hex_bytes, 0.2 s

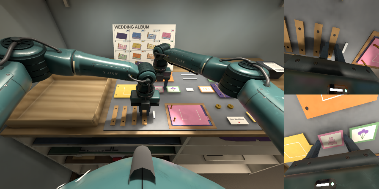R 86 411 483, -1 100 0, 100 1 0, 74. L 11 411 306, -1 100 0, 100 1 0, 19. Base. Head 0 44. Camera 439, 0 69 72, 100 0 0

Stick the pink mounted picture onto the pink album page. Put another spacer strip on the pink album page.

80080779880080080061F800805774800800800E1E800800800800800
